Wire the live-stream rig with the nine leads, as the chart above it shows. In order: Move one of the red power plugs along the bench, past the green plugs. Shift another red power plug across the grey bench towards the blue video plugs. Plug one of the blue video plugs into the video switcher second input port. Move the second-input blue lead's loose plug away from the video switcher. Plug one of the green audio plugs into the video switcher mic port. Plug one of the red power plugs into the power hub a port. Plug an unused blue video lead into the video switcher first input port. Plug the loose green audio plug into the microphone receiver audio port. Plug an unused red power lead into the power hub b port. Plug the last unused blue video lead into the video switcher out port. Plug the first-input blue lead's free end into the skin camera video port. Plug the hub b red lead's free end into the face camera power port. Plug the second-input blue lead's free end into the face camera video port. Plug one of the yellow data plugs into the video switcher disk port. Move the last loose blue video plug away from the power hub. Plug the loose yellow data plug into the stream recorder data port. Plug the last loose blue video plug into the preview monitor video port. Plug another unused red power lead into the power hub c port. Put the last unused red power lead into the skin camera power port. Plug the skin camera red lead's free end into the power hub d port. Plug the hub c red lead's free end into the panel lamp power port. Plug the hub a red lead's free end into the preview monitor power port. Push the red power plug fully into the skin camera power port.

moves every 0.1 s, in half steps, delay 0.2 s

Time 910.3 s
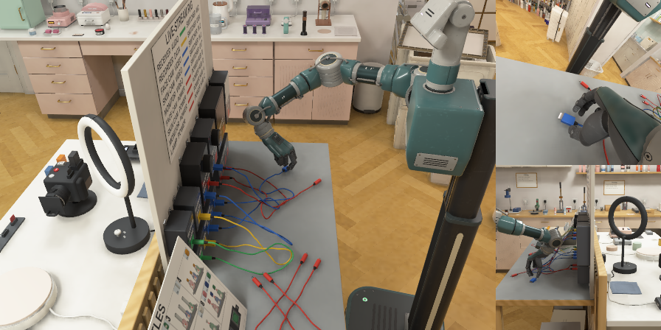C536 R527732576507599510582500443027t515526624i524568625m506568625r490540566l479539560e571655610

hold
hold
R501506497508496494500
R500514496515492489500
R500518496511494491500
R501516497
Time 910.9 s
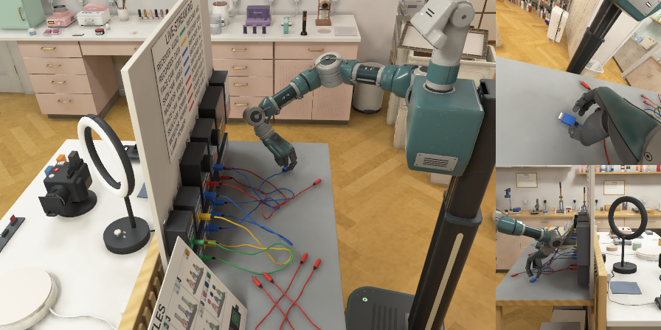C536 R528733576508599512583500444027t515526624i524568625m506568625r490540566l479539560e570656609

R504512498
R504508498
R501504497
hold
hold
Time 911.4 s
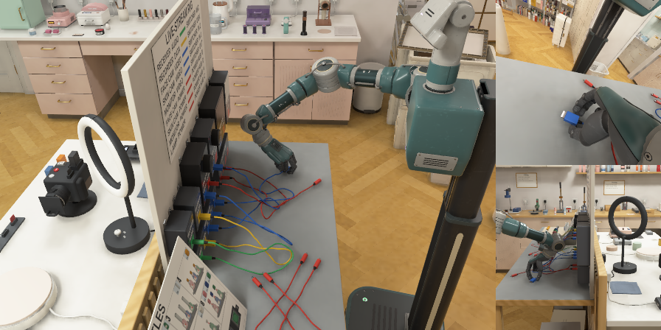C536 R528737576512598517584500446027t515526624i524568625m506568625r490540566l479539560e567658605

hold
R501500497502500499500
R500500496504500498500
R500500494
hold
hold
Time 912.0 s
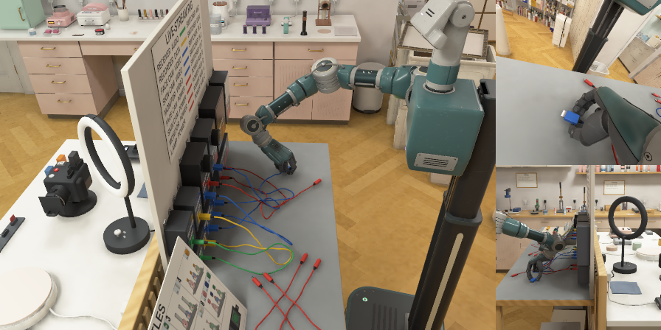C536 R527738576512598518584500446027t515526624i524568625m506568625r490540566l479539560e567658604

hold
Rt500505500i500495500m500495500
hold
Ri500495500m500495500
Rt500504500i500495500m500495500
R502500499t500504500i500499500m500495500
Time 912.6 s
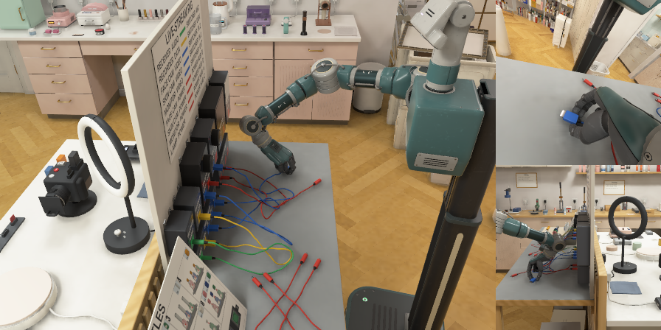C536 R527738575512597519584500446019t515530624i524564625m506564625r490540566l479539560e566659604

Rt500499500m500495500
Rt500501500i500498500m499500500
Rt501510497i499492498m500498499r500500499l500500499
Rt502520493i498488496m500493496r500500497l500500497
Rt503526490i498486495m500489495l501500497
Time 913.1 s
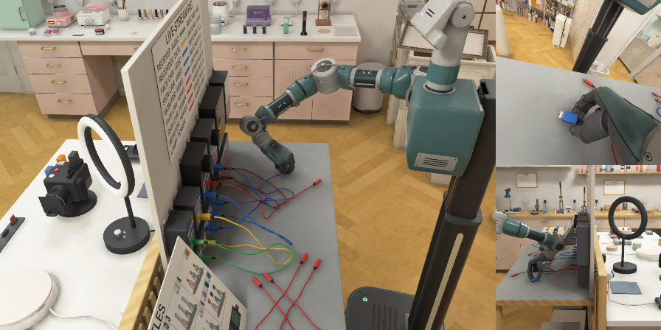C536 R527738575512597519584500446016t515530625i524563626m506559625r490540566l479539560e566659604

Rr500500497
Rr500500497l501501498
Rt503524491i497486495l501500498
Rt503525490r500500497l500500498
Rr500500497l500500498
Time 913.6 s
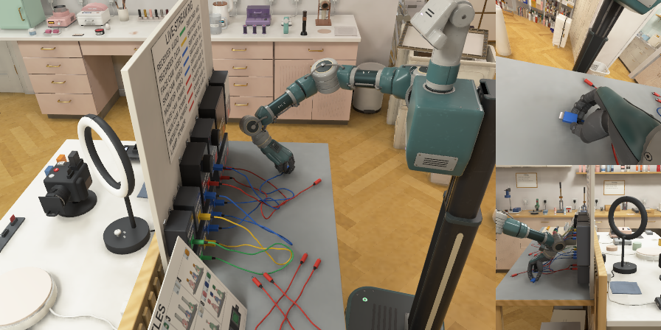C536 R527738575512597519584500446011t514533624i525561626m507558624r490540562l479540556e566659604

hold
Ri497485495r500501498l500501498
hold
hold
Rr499501498l500501499
hold
hold
Rr500502499l500501499
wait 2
R501496497
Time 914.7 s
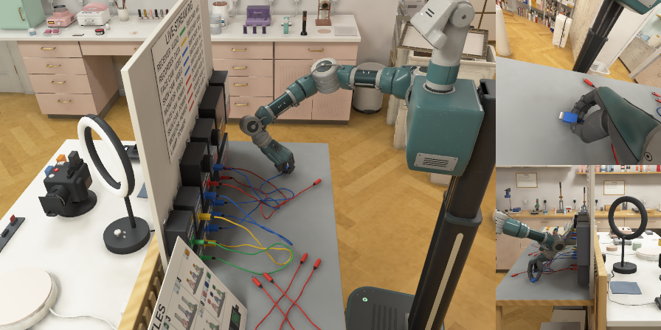C536 R527738575512597519584500446011t514533624i524561626m507558624r490543556l478542551e566659604

R501492497
R500484496
R500476494502498499500
R498466490502490499500
R496462486500484500500
R498474490
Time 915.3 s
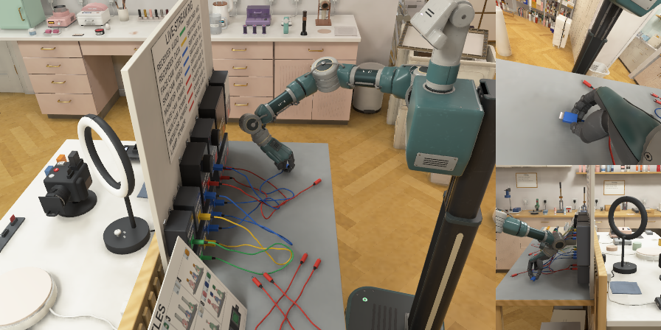C536 R527735575512597519585500447011t514533624i524561626m507558624r490543556l478542551e566657604

R500490496500496500500
hold
hold
R498492496500492500500
R495484493500484500500
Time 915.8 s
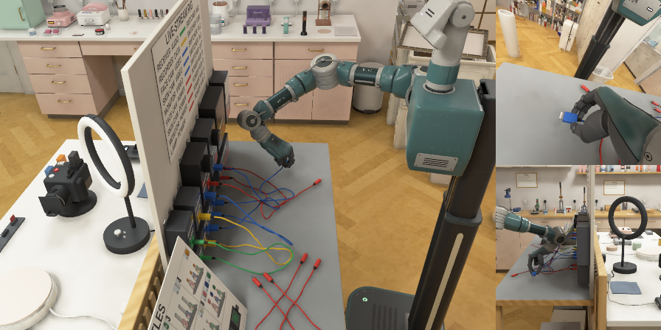C536 R526730574511597520588500453011t514533624i524561626m507558624r490543556l478542551e565654603

R494476490500474500500
R491472489500468500500
R491466489500464500500
R492466490501464502500e484470478
R491466489501464502500e485460474
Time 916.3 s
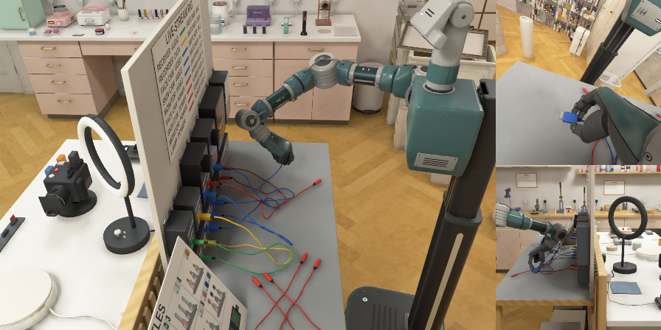C536 R524726572507597521595499469011t514533624i524561626m507558624r490543556l478542551e563652600

R489468489502462499500e485460469
R488470488502462499500e488466472
R488472488500462500500
R488472488501464502500
R488472488501464502500
